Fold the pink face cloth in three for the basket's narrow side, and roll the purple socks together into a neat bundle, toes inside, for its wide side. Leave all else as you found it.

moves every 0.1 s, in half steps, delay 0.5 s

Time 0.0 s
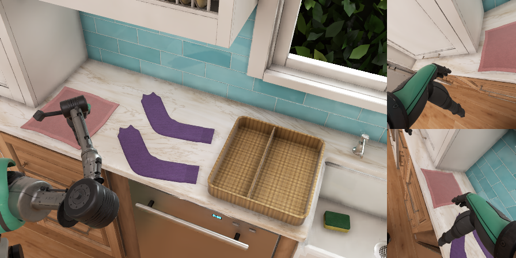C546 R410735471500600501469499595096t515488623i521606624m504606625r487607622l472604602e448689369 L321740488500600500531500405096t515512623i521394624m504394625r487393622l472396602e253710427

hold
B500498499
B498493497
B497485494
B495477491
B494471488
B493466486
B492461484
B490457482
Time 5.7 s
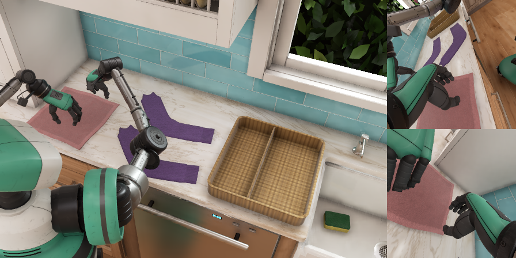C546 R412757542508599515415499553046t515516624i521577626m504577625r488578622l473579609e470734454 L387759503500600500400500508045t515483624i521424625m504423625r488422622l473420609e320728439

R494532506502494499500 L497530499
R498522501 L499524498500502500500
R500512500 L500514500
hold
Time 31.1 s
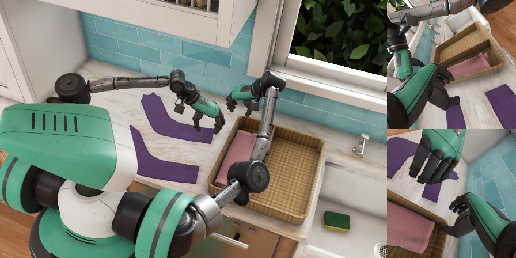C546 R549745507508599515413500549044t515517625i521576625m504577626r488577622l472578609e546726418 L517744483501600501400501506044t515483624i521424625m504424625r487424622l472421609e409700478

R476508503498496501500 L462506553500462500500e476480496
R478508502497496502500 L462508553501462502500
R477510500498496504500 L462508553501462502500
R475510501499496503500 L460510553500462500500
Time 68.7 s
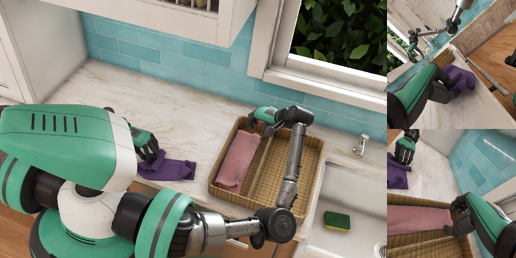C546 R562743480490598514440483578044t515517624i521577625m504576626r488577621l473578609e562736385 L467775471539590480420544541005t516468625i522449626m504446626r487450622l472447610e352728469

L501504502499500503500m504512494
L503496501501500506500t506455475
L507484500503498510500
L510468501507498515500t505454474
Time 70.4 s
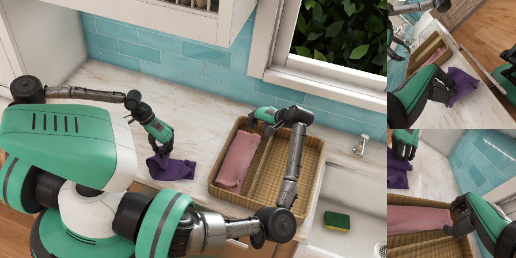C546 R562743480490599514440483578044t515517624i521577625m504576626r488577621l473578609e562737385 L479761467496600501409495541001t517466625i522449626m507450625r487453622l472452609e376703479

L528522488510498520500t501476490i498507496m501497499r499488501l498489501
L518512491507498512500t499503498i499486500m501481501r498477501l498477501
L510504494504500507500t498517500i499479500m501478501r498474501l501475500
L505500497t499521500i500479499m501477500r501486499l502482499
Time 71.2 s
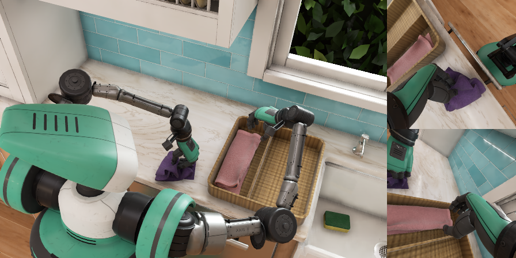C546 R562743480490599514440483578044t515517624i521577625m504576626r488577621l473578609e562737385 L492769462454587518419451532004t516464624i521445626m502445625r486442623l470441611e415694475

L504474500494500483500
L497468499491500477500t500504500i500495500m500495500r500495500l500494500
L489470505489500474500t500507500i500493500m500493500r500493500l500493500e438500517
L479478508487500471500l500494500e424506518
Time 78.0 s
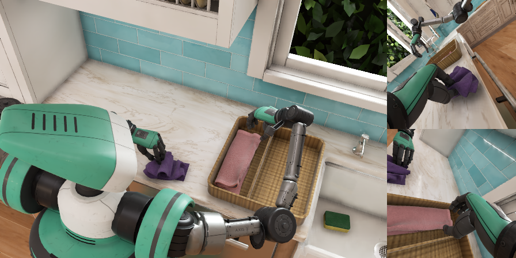C546 R562743480490599514440483578044t515517624i521577625m504576626r488577621l473578609e562736385 L475770468534593490410535526003t516465624i522447627m506447626r487452622l473451609e355721472

L547494488510498536500i496529485
L547506488510498536500e608456497
L546514486509498534500e607466491
L544520487509500534500e606478485
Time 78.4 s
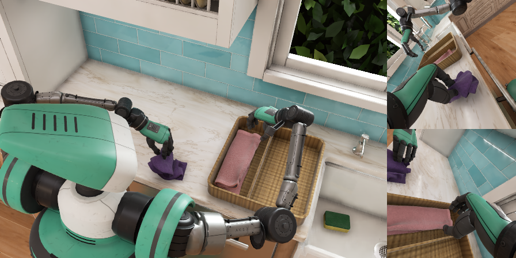C546 R562743480490599514440483578044t515517624i521577625m504576626r488577621l473578609e562736385 L480762467516599495405517527003t516466625i522447626m507448626r487452622l473451609e368707478

L544528487509500534500
L543528490510500531500
L538530489508498528500t505456476i496527486m498514492r500499500l499499500
L528522492505498520500t502476492i499507497m498498499r498486504l495486503
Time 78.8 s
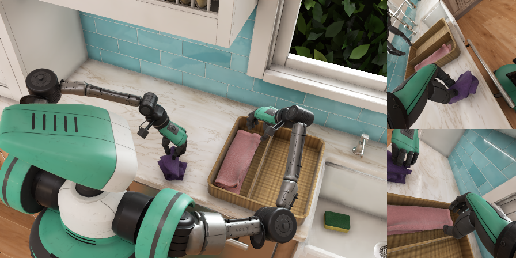C546 R562743480490599514440483578044t515517624i521577625m504576626r488577621l473578609e562736385 L489760465486599503404485525003t516466625i522448626m507448626r487452622l473451609e391697480

L519512493504500514500t499517503i500471503m498468503r497464505l495463501
L510504497t499542499i501451499m497449500r497447500l500454495
L506500499t500550498i499453497m498456498r501461498l502465493
L504498500t500535495i498470494m499477497r503480496l504480492
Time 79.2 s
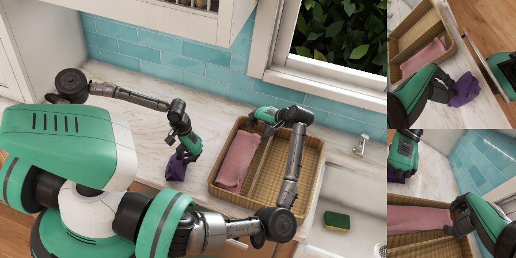C546 R562743480490599514440483578044t515517624i521577625m504576626r488577621l473578609e562737385 L498766463461592509411460523003t516466625i522448626m507448626r487452622l473451609e414695475

L503496498t500514497i499489497m499491498r503490497l502490495
L503492498500500496500t500503499m500496499
L503486498499500494500
L502478499497500488500i500501500
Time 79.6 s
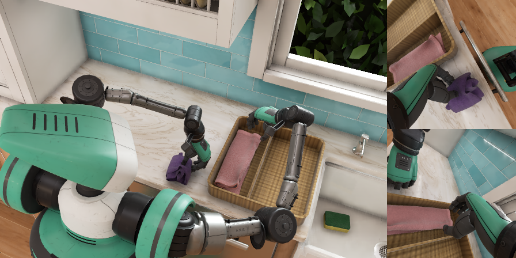C546 R562743480490599514440483578044t515517624i521577625m504576626r488577621l473578609e562737385 L502769461450586512416449521043t515479627i522423629m505420629r484419627l468417611e425697471

L500474500497500483500e471488510
L497476502496500482500e462490514
L494482501495500480500e458496516
L488490503495500480500e452500517
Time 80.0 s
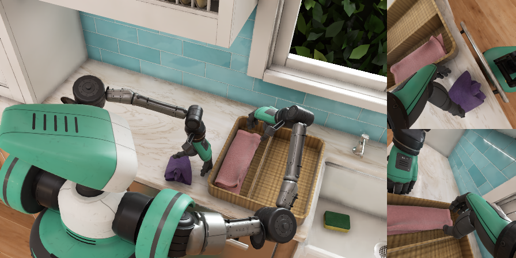C546 R562743480490598514440483578044t515517624i521577625m504576626r488577621l473578609e562737385 L503768461452587512416450521096t515513623i521393624m504395626r487395622l471396603e425696471

L484496505496500482500e450506518
L483498506494500483500e449508517
L482498504495500480500
L480504503496500482500
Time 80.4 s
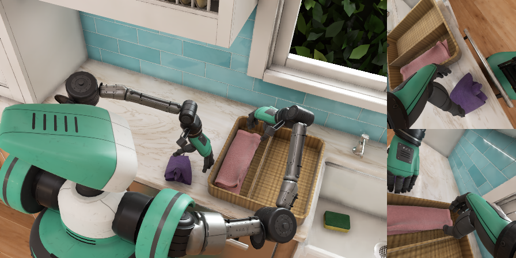C546 R562743480489598514440483578044t515517624i521577625m504576626r488577621l473578609e562736385 L504763461462592510411460522096t515512623i521394624m504394625r487393622l471396602e419695473

L482502504496500482500
L482500504494500483500
L483500506494500483500
L484502505496500482500
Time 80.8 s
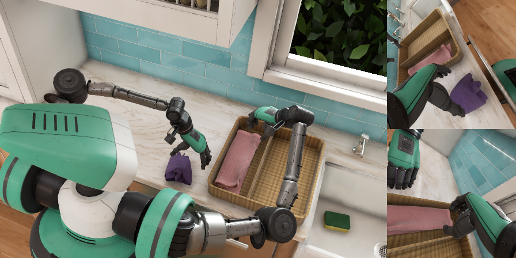C546 R562743480490598514440483578044t515517624i521577625m504576626r488577621l473578609e562736385 L502762462476597506406475523096t515512623i521394624m504394625r487393622l471396602e409695477

L485502502497500483500
L488500503498500489500
L492500502499500494500
L497500499498500497500
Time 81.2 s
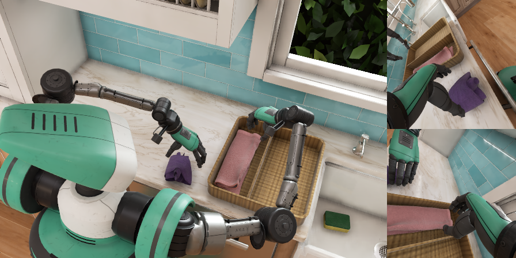C546 R562743480489598514440483578044t515517624i521577625m504576626r488577621l473578609e562736385 L498762462490599503404489524096t515512623i521394624m504394625r487393622l471396602e398698480

hold
L500500500
hold
hold
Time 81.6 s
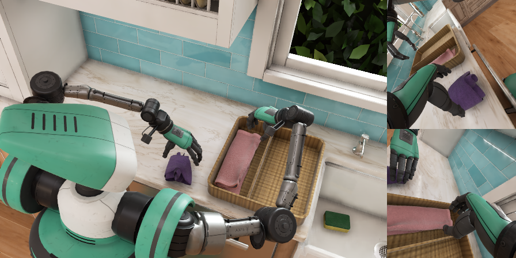C546 R562743480490598514440483578044t515517624i521577625m504576626r488577621l473578609e562736385 L495763463501600500403501524096t515512623i521394624m504394625r487393622l471396602e389702481

hold
hold
hold
hold
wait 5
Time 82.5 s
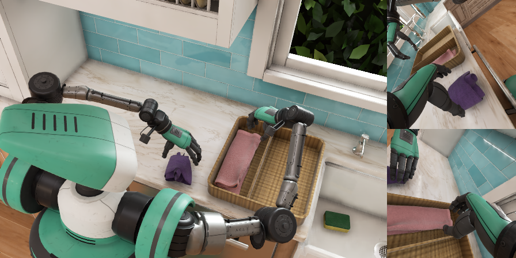C546 R562743480490598514440483578044t515517624i521577625m504576626r488577621l473578609e562736385 L495763463503600499403503524096t515512623i521394624m504394625r487393622l471396602e388703481

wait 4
L498504497500496500500
L497508495500492500500
L495516496500488500500e496486498
L495524496500486500500
L496532493500488500500
L497536495500490500500
L496538498500494500500
L499534498
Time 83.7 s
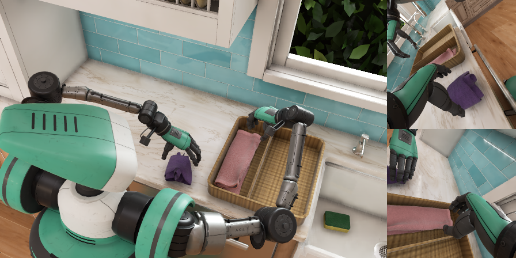C546 R562743480490598514440483578044t515517624i521577625m504576626r488577621l473578609e562736385 L495764463503600499402503520096t515512623i521394624m504394625r487393622l471396602e388702481

L500526500
L500516500
L500508500e504498500
hold
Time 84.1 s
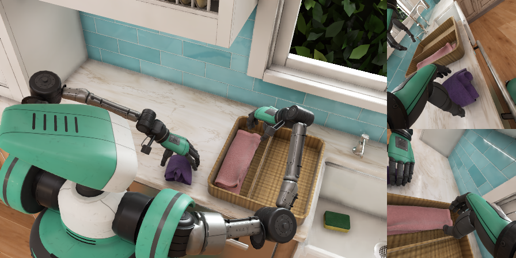C546 R562743480490598514440483578044t515517624i521577625m504576626r488577621l473578609e562737385 L494772462503600499401503512096t515512623i521394624m504394625r487393622l471396602e388701480

hold
hold
hold
hold
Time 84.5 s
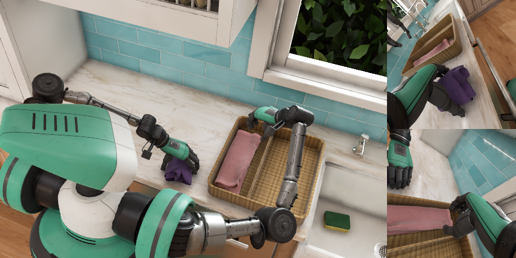C546 R562743480490599514440483578044t515517624i521577625m504576626r488577621l473578609e562737385 L494777462503600499401503511096t515512623i521394624m504394625r487393622l471396602e389704481

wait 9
Lt500491502i500508502m500503500r500503500l501502501
Lt500490502i500510502m500505500r500505500l501503502
Lt500491501
Lt500495500i500505500m500505500r500504500
Lt500496500i500504500m500505500r500504500l500504502
Lt500495500m500505500r500504500l500504502
Lt500495500i500504500m500505500r500504500l500504502
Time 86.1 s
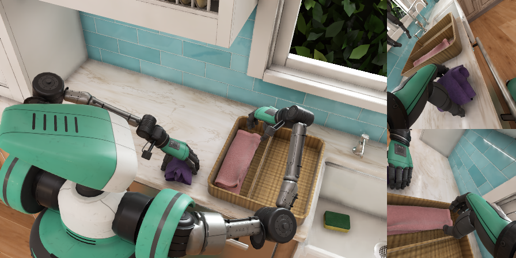C546 R562743480490598514440483578044t515517624i521577625m504576626r488577621l473578609e562737385 L494777462503600499401503511096t515511623i521396624m504394625r487394622l472396603e389703481

Lt500495500m500505500r500504500l500505502
Lt500495500i500504500m500505500r500504500
Lt500495500i500504500m500505500r500504500
Lt500496500i500504500m500505500r500504500l500505501
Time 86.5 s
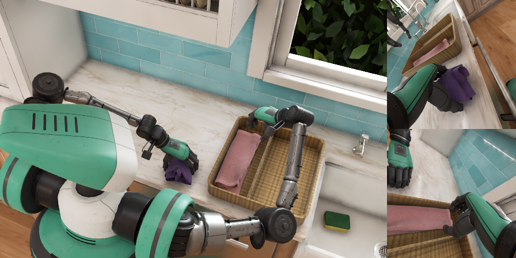C546 R562743480490598514440483578044t515517624i521577625m504576626r488577621l473578609e562737385 L494777462503600499401503511082t515501624i521406626m504401625r488400622l473400605e389703481

Lt500496500i500504500m500505500r500504500l500508501
Lt500496500i500504500m500505500r500504500l500508501
Lt500496500i500504500m500505500r500504500l500506500
Lt500496500i500504500m500505500r500504500l500505500
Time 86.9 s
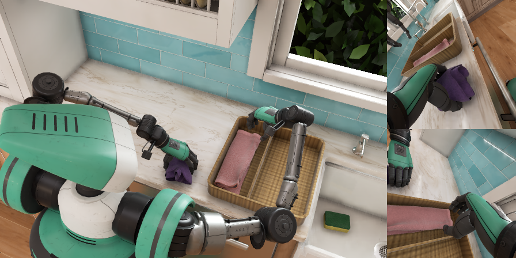C546 R562743480490598514440483578044t515517624i521577625m504576626r488577621l473578609e562737385 L494777462503600499401503511071t515495624i521410626m504407625r488405622l473407608e389703481

Lt500496500i500505500m500505500r500504500l500505500
Lt500496500i500505500m500505500r500505500l500505500
Lt500496500i500505500m500505500r500505500l500505500
Lt500496500i500505500m500505500r500505500l500505500
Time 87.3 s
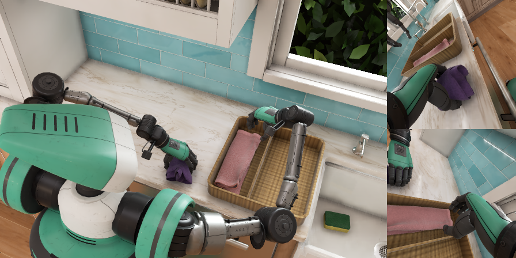C546 R562743480490598514440483578044t515517624i521577625m504576626r488577621l473578609e562737385 L494777462503600499401503511061t515491624i521415626m504413625r488410622l473415609e389703481

Lt500496500i500506500m500505500r500505500l500505500
Lt500496500i500506500m500505500r500505500l500505500
Lt500496500i500506500m500505500r500505500l500505500
Lt500496500i500506500m500505500r500505500l500505500
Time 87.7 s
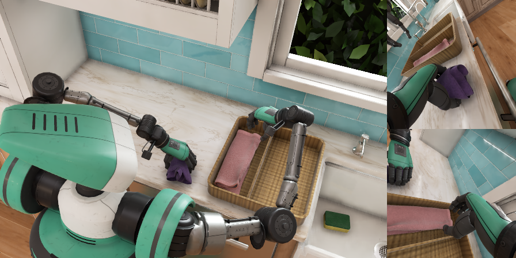C546 R562743480490598514440483578044t515517624i521577625m504576626r488577621l473578609e562737385 L494777462503600499401503511051t515486624i521421626m504419625r488415622l473422609e389703481

Lt500495500i500507500m500505500r500505500l500505500
Lt500495500i500507500m500505500r500505500l500505500
Lt500495500i500507500m499505500r500506500l500505500
Lt500494500i500507500m499505500r500506500l500505500
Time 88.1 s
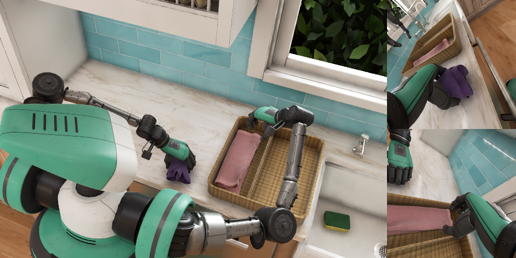C546 R562743480490598514440483578044t515517624i521577625m504576626r488577621l473578609e562737385 L494777462503600499401503511042t515483625i521427626m504425625r488421622l473428609e389703481

Lt500494500i500508500m500506500r500506500l500505500
Lt500493499i500508499m500506499r500506500l500505500
Lt500492500i500509499m500506500r500506500l500505500
Li500509499m500506500r500506500l500505500
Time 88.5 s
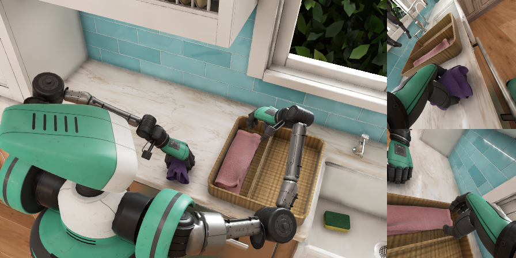C546 R562743480490598514440483578044t515517624i521577625m504576626r488577621l473578609e562737385 L494777462503600499401503511031t515479625i521434626m505431626r488428622l472434609e389703481

Lt500498500i500508499m500505500r500506500l500505500
Li499504499m500506500r500506499l500505500
Lm500507499r500506499l500505500
Lr500506500l501505500
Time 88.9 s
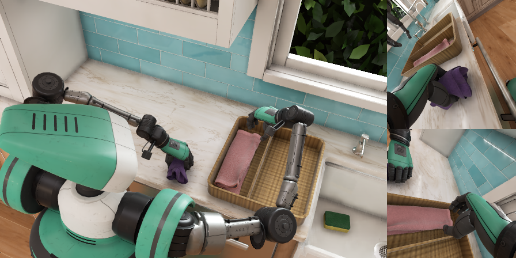C546 R562743480490598514440483578044t515517624i521577625m504576626r488577621l473578609e562737385 L494777462503600499401503511020t515475625i521441626m504438626r488435622l472440609e389703481

Lm500507499r500505500
Lm500506499r500505500
Lt500491498i500501499m500504499r500506500
Lt500484497i500508497m501502498
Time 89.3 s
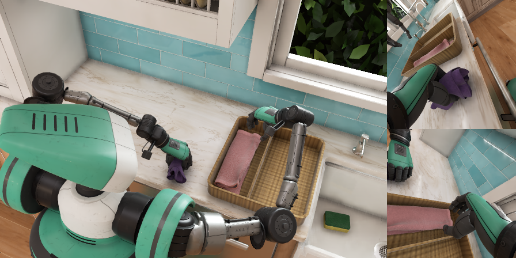C546 R562743480490598514440483578044t515517624i521577625m504576626r488577621l473578609e562737385 L494776462503600499401503511016t515476626i522446627m504443626r488442622l472446609e389703481

Lt501477495i500511496m501503498
Lt502474493i499513495m501504497r500502499
hold
Lt501475493
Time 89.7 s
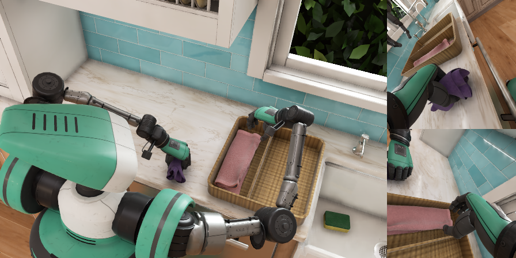C546 R562743480490598514440483578044t515517624i521577625m504576626r488577621l473578609e562737385 L494776462503600499401503511014t515478626i521448626m503449626r487448622l473451609e389703481

Lm500505498
hold
L500498500
hold
hold
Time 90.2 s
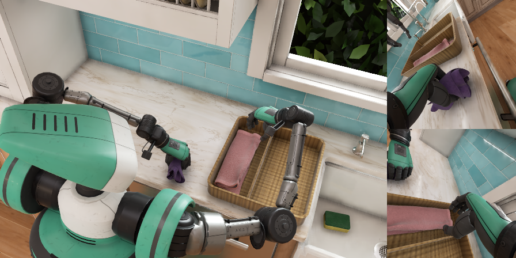C546 R562743480490598514440483578044t515517624i521577625m504576626r488577621l473578609e562737385 L494777462503600499401503511010t515474625i521450626m504450625r487451622l473451609e389703481

L500496500
L500488500
L499476498
L499456498
L499438503
L503430510500498500500e490472495
L509430523500494500500e498472492
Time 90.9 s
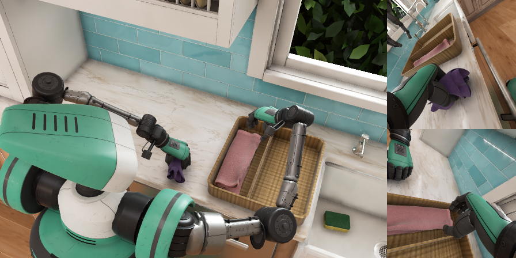C546 R562743480490598514440483578044t515517624i521577625m504576626r488577621l473578609e562737385 L494776462503600499401503511009t515474625i521450626m504450625r487451622l473451609e389703481

L517438543500488500500e506478494
L525448564500484500500e512488497
L533452581500480500500e524488497
L535458591500476500500
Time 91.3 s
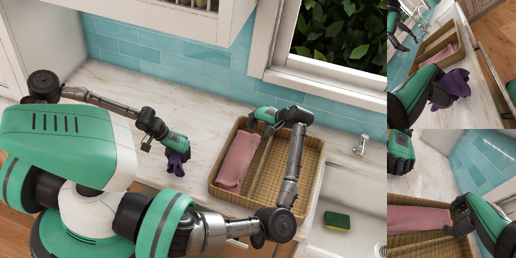C546 R562743480489598514440483578044t515517624i521577625m504576626r488577621l473578609e562737385 L494768462503600499401503511009t515474625i521450626m504450625r487451622l473451609e387700480

L538464596502474499500
L539472598502474499500
L539480598502474499500e552500497
L540486600502474499500e558504495
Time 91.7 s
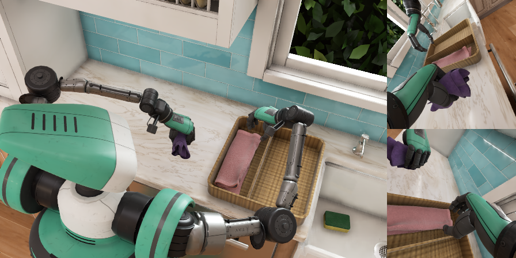C546 R562743480490598514440483578044t515517624i521577625m504576626r488577621l473578609e562736385 L498753473503600500400503502009t515474625i521450626m504450625r487451622l473451609e388695479

L539490603502474499500e561510493
L538494601502472499500e573512489
L538498596502474499500
L534500587502476499500
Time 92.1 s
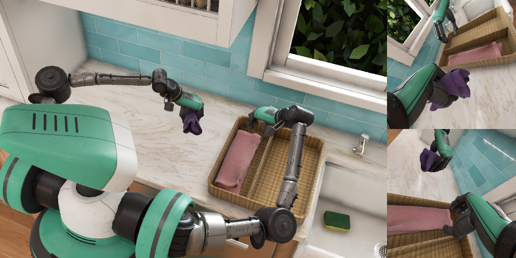C546 R562743480490599514440483578044t515517624i521577625m504576626r488577621l473578609e562737385 L507746494503600500402503483009t513474625i521450626m504450625r487451622l473451609e396695479

L526500566503482501500
L516500542503488501500
L507500519
hold
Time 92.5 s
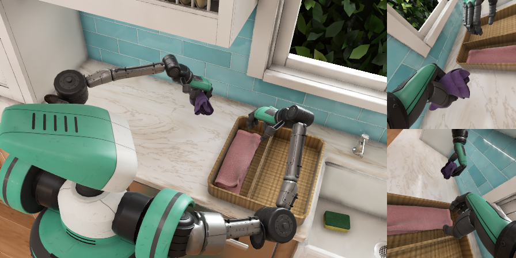C546 R562743480490599514440483578044t515517624i521577625m504576626r488577621l473578609e562736385 L515743516503600500407503464009t512474625i521450626m504450625r487451622l473451609e410697477

hold
hold
hold
L500500500
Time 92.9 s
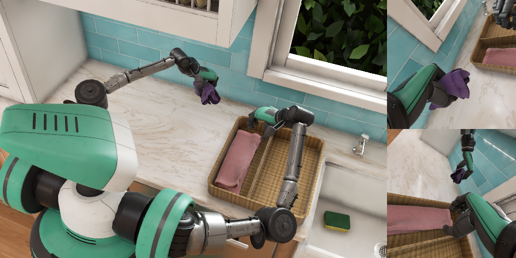C546 R562743480490599514440483578044t515517624i521577625m504576626r488577621l473578609e562736385 L520743528503600501411503454009t512474625i521450626m504450625r487451622l473451609e426702472

hold
hold
hold
hold
hold
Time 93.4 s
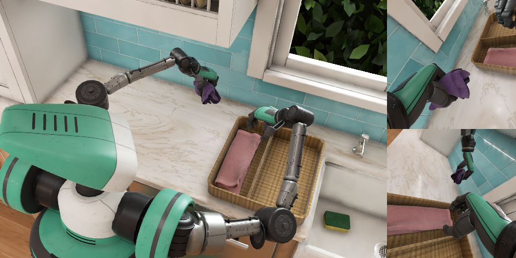C546 R562743480489598514440483578044t515517624i521577625m504576626r488577621l473578609e562736385 L520744529503600502411503454009t512474625i521450626m504450625r487451622l473451609e426702472

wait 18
B500499498
B499497496
B498496495
B497495493
B497493491
B497492490
B497492489
B496491488
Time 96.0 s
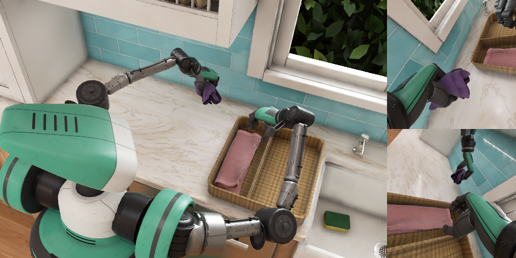C546 R563743479490599514440483578044t515517624i521577625m504576626r488577621l473578609e563736384 L521744528503600502411503454009t512474625i521450626m504450625r487451622l473451609e427702472

B496491487
B496491487
B496491487
B496490488
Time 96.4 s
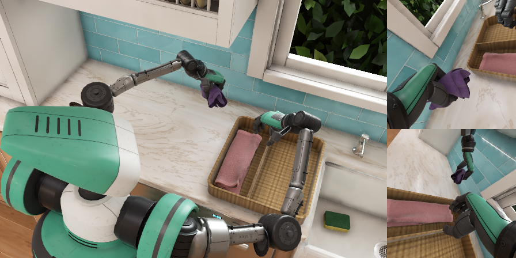C546 R567743473490599514442483580044t515517624i521577625m504576626r488577621l473578609e565736379 L527743523503600502410503456009t512474625i521450626m504450625r487451622l473451609e432702470

B497491489
B497492490
B497494491
B497495492
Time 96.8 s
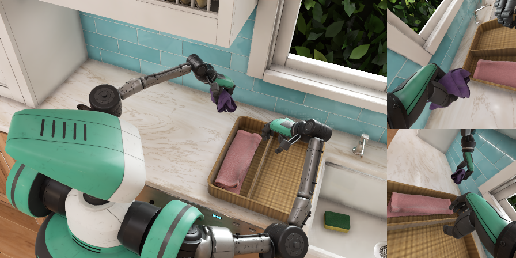C546 R573743466490598514445483582044t515517624i521577625m504576626r488577621l473578609e568736371 L535744518503600502409503459009t512474625i521450626m504450625r487451622l473451609e438702467

B498496494
B499496496
hold
B499497496
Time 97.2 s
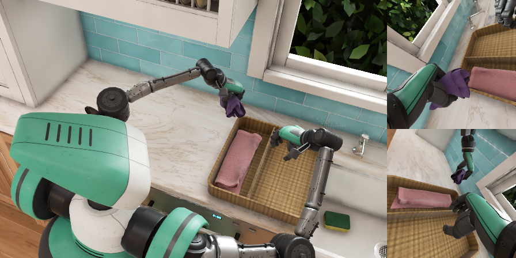C546 R580743458491598515448483584044t515517624i521577625m504576626r488577621l473578609e570737364 L544744510503600501407503463009t512474625i521450626m504450625r487451622l473451609e444702464

B495490486
B491479471
B486470459
B484465453
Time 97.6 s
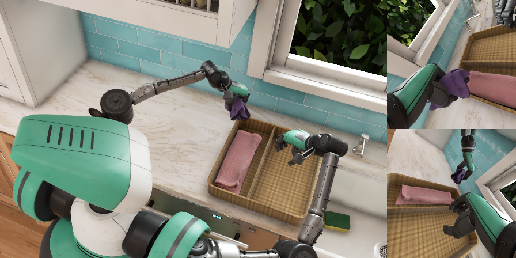C546 R583743453491598515450483585044t515517624i521577625m504576626r488577621l473578609e572736360 L547743507503600501407503465009t512474625i521450626m504450625r487451622l473451609e447702462

B483464451
B485467455
B488474465
B493484478
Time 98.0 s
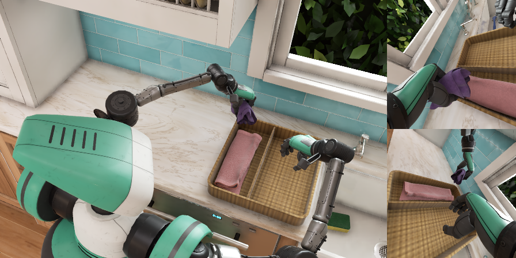C546 R588743445493599514453484587044t515517624i521577625m504576626r488577621l473579609e574737351 L555744500504600500405504469009t513474625i521450626m504450625r487451622l473451609e454702458

hold
L496502509499500498500
hold
hold
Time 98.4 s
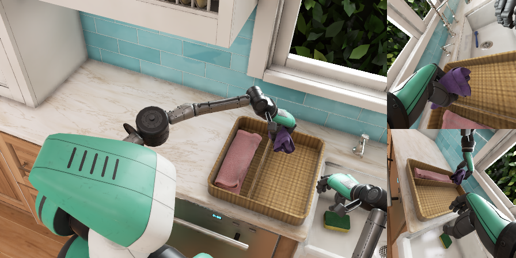C546 R609743408494598517466482592044t515517624i521577625m504576626r488577621l473579609e580736319 L584744467503600501402503483009t514474625i521450626m504450625r487451622l473451609e477702442

hold
hold
hold
hold
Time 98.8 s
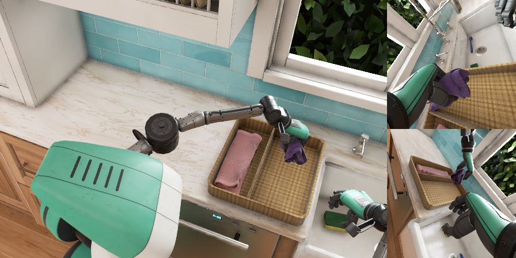C546 R613743399495598517470482594044t515517624i521577625m504576626r488577621l473579609e580737310 L590744459503600501401503486009t514474625i521450626m504450625r487451622l473451609e482702438

hold
hold
hold
hold
